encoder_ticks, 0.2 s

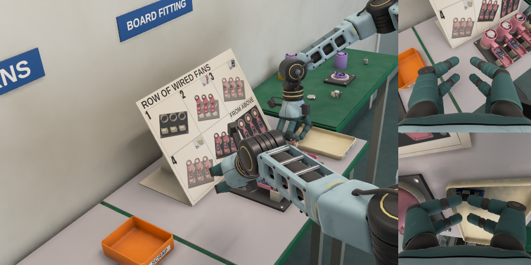R joints 86 44 -113 90 -78 61 -37, 465 -181 7, -13 21 -97, -23 -96 -17, 6, tips 19 -11 109, 19 12 108, -19 12 109, -19 -12 109. L joints 101 95 -113 132 -97 37 -94, 451 253 164, 54 -45 -71, -64 -77 0, 18, tips 19 17 131, 19 -17 131, -19 -17 131, -19 17 131. Torso joints 694. Base. Camera 62 960 752, 47 -72 -50, -86 -51 -8
3024,2547,765,3067,1162,2745,1623,6,19,-11,109,19,12,108,-19,12,109,-19,-12,109,3193,3131,762,3547,949,2465,983,18,19,17,131,19,-17,131,-19,-17,131,-19,17,131,694,0,0,2048

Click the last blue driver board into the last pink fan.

3023,2547,765,3065,1163,2746,1621,0,19,-6,109,19,8,109,-19,7,109,-19,-7,109,3193,3131,762,3547,948,2465,984,18,19,17,131,19,-18,130,-19,-17,131,-19,17,131,694,0,0,2048
